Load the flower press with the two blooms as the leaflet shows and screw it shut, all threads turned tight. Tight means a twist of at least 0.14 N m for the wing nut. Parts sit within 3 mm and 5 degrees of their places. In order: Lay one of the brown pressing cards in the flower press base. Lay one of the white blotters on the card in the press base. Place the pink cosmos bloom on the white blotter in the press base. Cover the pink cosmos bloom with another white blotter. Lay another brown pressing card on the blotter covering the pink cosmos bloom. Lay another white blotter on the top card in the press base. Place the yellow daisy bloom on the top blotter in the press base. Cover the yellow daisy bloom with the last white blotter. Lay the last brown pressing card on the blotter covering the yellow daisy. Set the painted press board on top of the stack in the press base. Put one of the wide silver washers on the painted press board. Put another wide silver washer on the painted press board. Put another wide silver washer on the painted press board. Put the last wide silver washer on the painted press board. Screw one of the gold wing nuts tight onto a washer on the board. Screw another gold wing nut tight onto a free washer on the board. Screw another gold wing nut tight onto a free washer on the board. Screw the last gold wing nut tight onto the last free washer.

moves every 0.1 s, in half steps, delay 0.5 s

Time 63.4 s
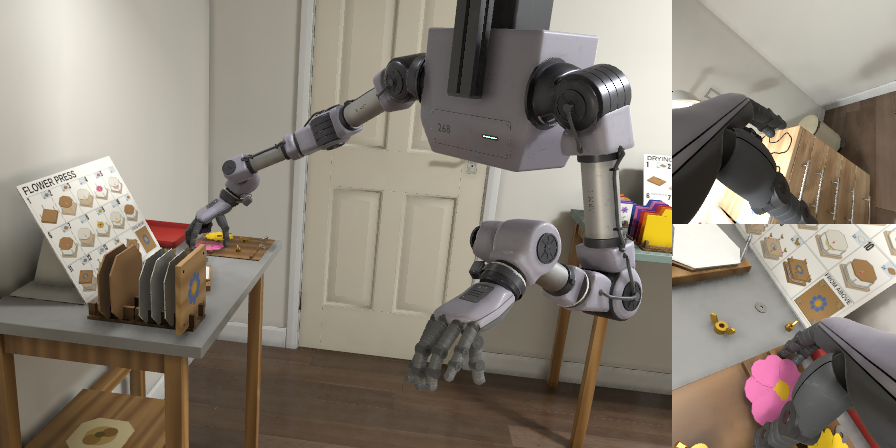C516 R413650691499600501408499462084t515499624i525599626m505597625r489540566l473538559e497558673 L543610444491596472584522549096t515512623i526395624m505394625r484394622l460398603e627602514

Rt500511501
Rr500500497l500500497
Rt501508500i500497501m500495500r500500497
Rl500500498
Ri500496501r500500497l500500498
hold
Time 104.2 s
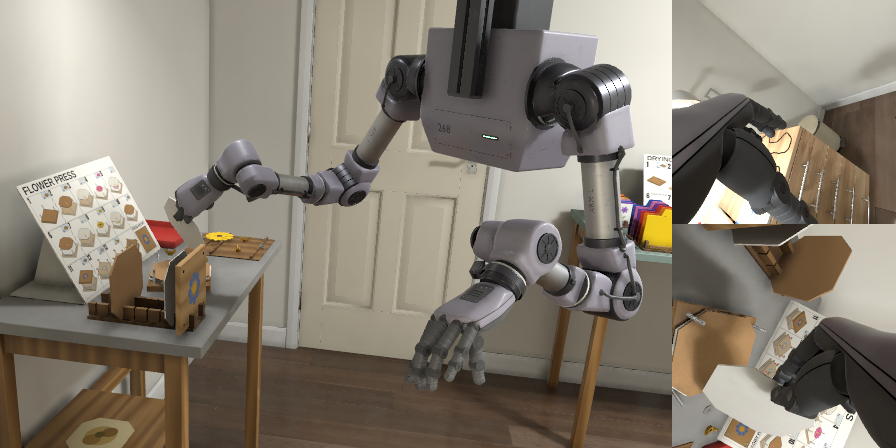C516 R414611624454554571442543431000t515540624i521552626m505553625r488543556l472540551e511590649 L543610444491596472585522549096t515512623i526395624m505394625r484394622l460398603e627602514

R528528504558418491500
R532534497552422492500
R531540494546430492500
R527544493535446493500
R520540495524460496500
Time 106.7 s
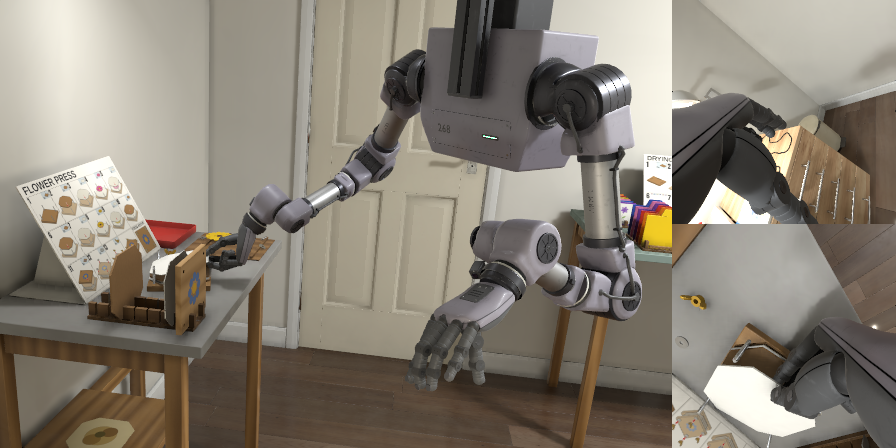C516 R424639630405527486527596504000t515540624i521552626m505553625r488543556l472540551e529578672 L543610444491596472584522549096t515512623i526395624m505394625r484394622l460398603e627602514

Ri500501500m500501500
Rt500497500i500503500m500503500
Rt500495500i501506500m500505500r500499503l500499502
Rt500496500r500498506l500499504
Rt500498500r500497507l500499504
Ri500501499r500499506l500499505
R499500502502498492500r500499504l500499504
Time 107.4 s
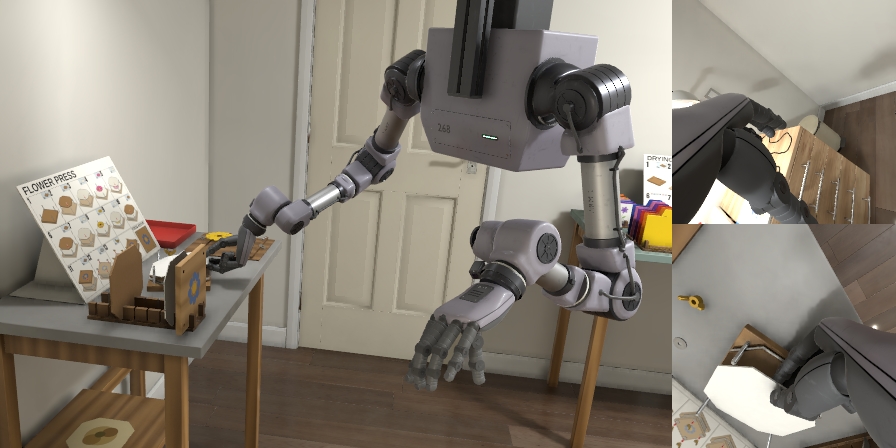C516 R424639630405527486527596505002t515538624i521554626m505555625r488543556l472540551e529579671 L543610444491596472584522549096t515512623i526395624m505394625r484394622l460398603e627602514

R499498502503498482500l500499504
R499496502503498476500r500500502
R500498500504498472500
R502500501504498470500
R502500499504498470500
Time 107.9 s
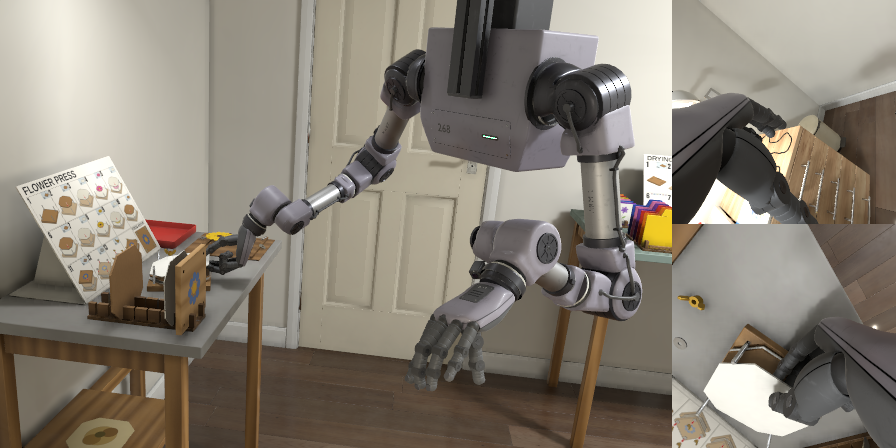C516 R424639631405527486527596505010t515534624i522560625m505559625r489540564l473539556e529579671 L543610444491596472584522549096t515512623i526395624m505394625r484394622l460398603e627602514

R506500502503498474500
R508502502503498482500
R512504501501500488500
R512504501500500492500
R508502500502500494500
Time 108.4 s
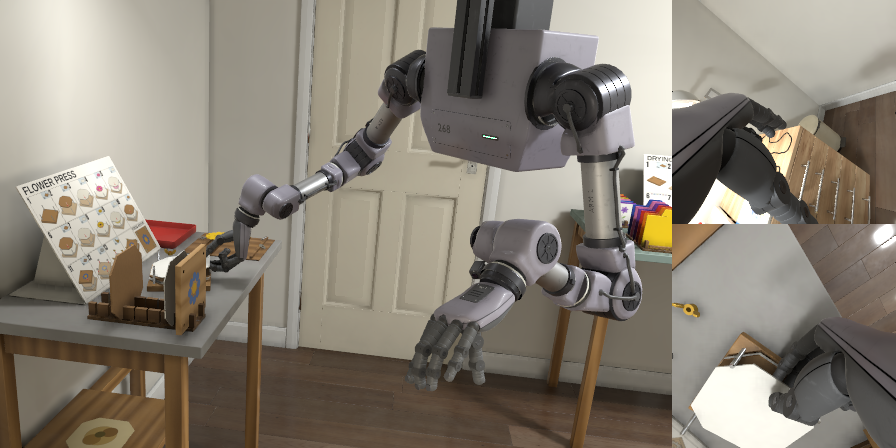C516 R425640631414549486548587508011t515534624i522560625m505559625r489540566l473538559e521574674 L543610444491596472584522549096t515512623i526395624m505394625r484394622l460398603e627602514

R508502502502500494500
hold
hold
hold
R504484501
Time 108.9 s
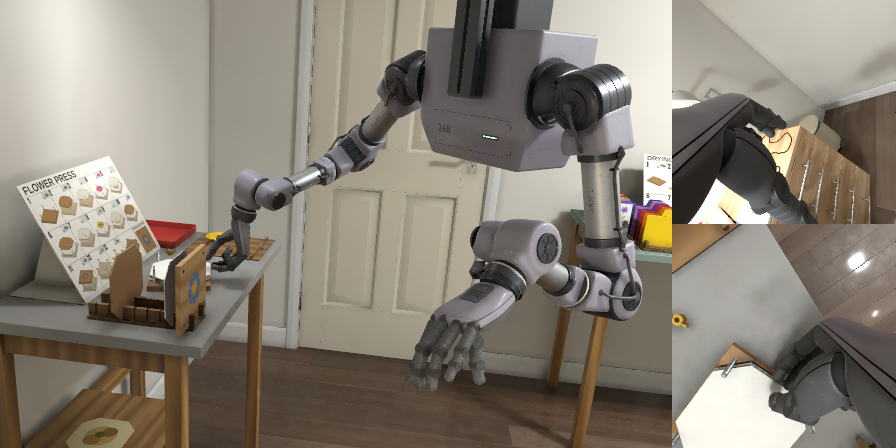C516 R428641631421560486559580510011t515534624i522560625m505559625r489540566l473538559e517572674 L543610444491596472584522549096t515512623i526395624m505394625r484394622l460398603e627602514

R507468504500502500500t500498500i500502500m500503500
R506454516498512501500t500494500i501506500m500506500
R503452526495526503500t500491500i501509500m500509500
R502460536494554507500t500489500i501511500m500511500
R502474546490580512500t500489500i501511500m500511500
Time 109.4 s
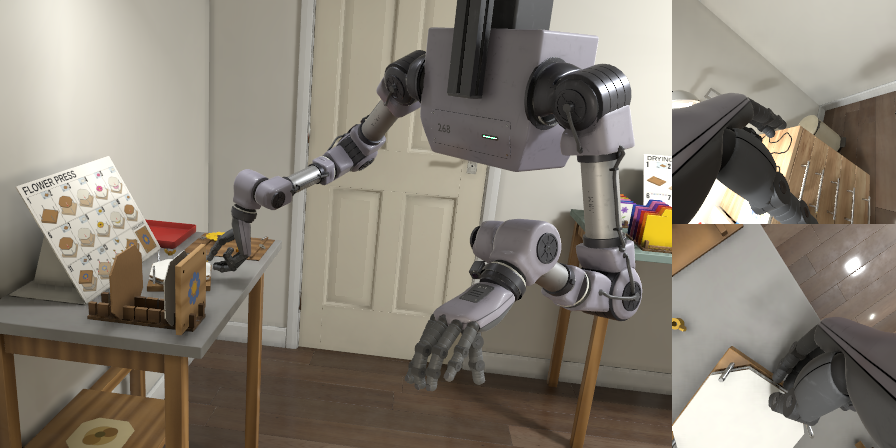C516 R429641631422561486561579511011t515534624i522560625m505559625r489540566l473538559e516571674 L543610444491596472584522549096t515512623i526395624m505394625r484394622l460398603e627602514

R498492558486596519500t500488500i501511500m500511500
R490504572485600523500t500488500i501511500m500511500
R485516583480606526500t500488500i501511500m500511500
R483520589477606531500t500488500i501512500m500512500
R481522590471606536500t500488500i501512500m500512500
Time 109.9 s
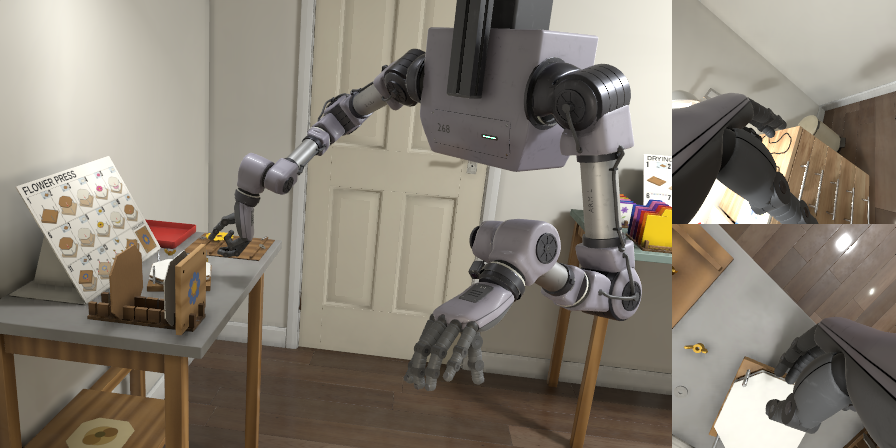C516 R430630639419558507558581491031t515524624i523570625m505570625r489540566l473538559e507549684 L543610445491596472584522549096t515512623i526395624m505394625r484394622l460398603e627602514

R480524592468608541500t500488500i501511500m500512500
R482524593463606544500t500489500i501508501m500511500
R483524591460602547500t500491500i501506501m500509500
R481520588457600550500
R483516584454596552500i500504500
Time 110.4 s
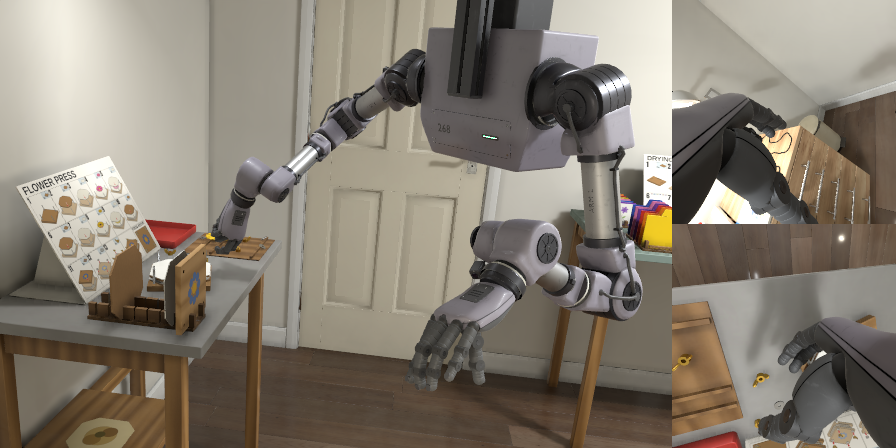C516 R427632661442549565507583444066t515506624i524587625m505587625r489540566l473538559e509551684 L543610444491596472584522549096t515512623i526395624m505394625r484394622l460398603e627602514

R481510582450590552500t501499500
R479506581448586552500
R480500579446584551500
R481496574447580547500
R482492572448574544500
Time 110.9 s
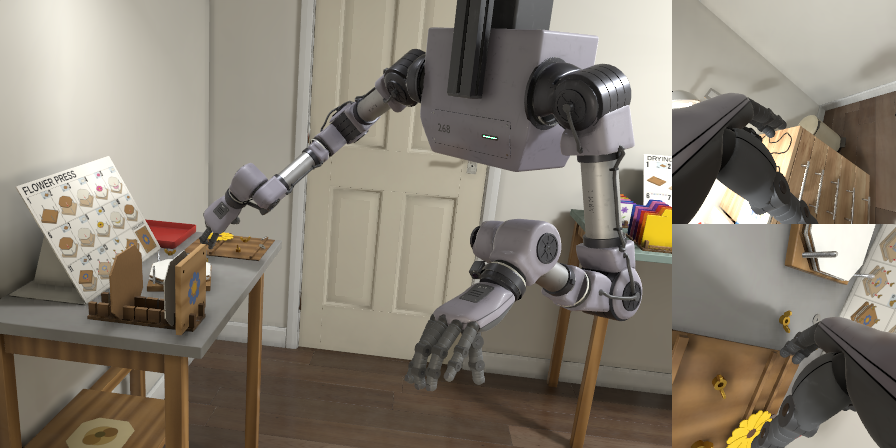C516 R424638684491563577425547453094t514492624i525599626m505602625r489540566l473538559e511554683 L543610444491596472584522549096t515512623i526395624m505394625r484394622l460398603e627602514

R483492568450568538500
R487502561452562530500
R489514553457556521500
R492528537467540505500
R493534519474524495500
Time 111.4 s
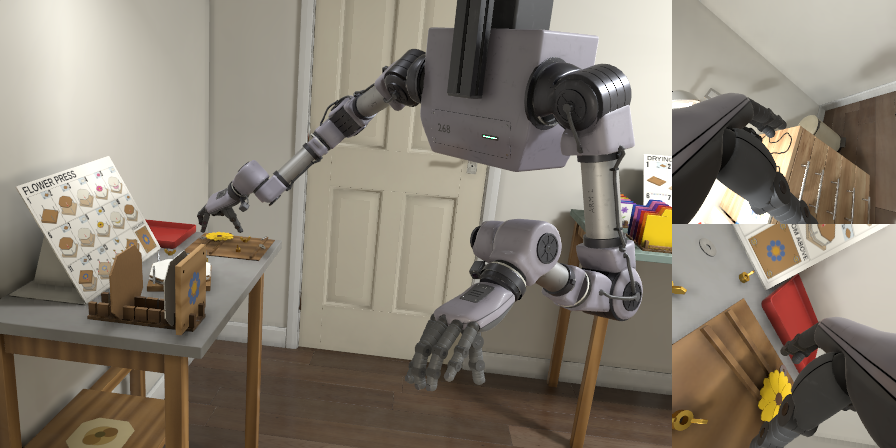C516 R420640703503591541401498513096t515491624i526602626m505602625r489540566l473538559e510550685 L543610444491596472584522549096t515512623i526395624m505394625r484394622l460398603e627602514

R496524501488508492500
hold
R500502500501500498500
R500500500
hold
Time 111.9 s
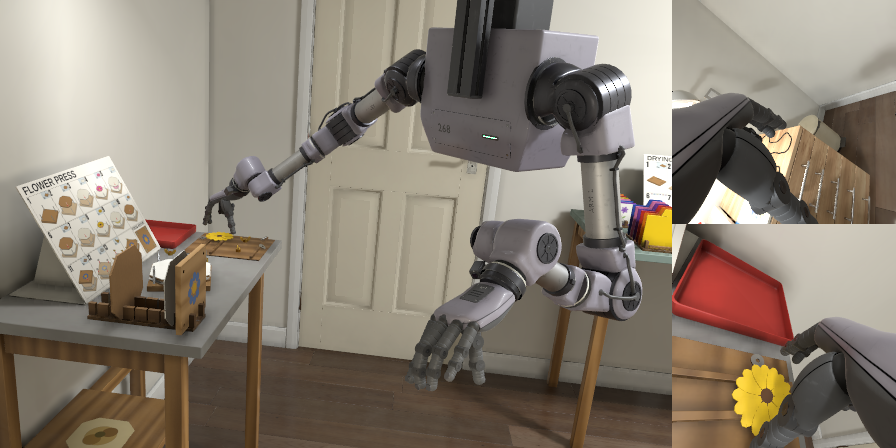C516 R417643715497600504420496559096t515491624i526602626m505602625r489540566l473538559e509556681 L543610444491596472585522549096t515512623i526395624m505394625r484394622l460398603e627602514

R500500500
R500508500501500502500
R500516500
R501520498
R500516500
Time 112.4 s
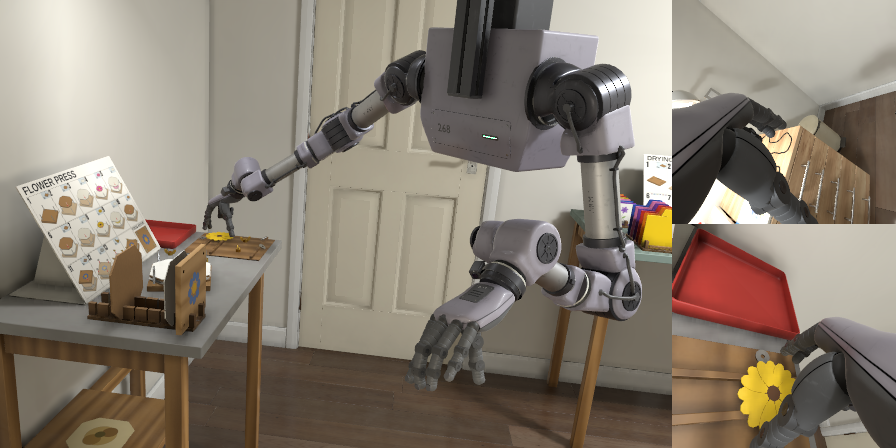C516 R416646715500600500421500561096t515491624i526602626m505602625r489540566l473538559e506560678 L543610444491596472584522549096t515512623i526395624m505394625r484394622l460398603e627602514

R500510500
hold
hold
Rt500502500m500498500
Rt500505500i500497500m500495500
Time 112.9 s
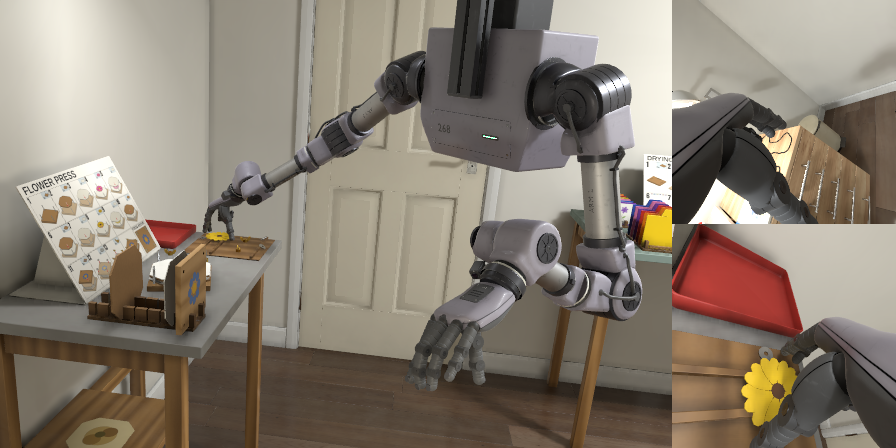C516 R416649715499600500421499561096t515491624i526602626m505602625r489540566l473538559e506563675 L543610444491596472584522549096t515512623i526395624m505394625r484394622l460398603e627602514

Rt500505500
Rt500505500i500497500m500495500
Rt500505500i500497499m500495500
Rt500505500i500496500m500495500
Rt499503500i500496500m500499500
Rt499500500i500495500
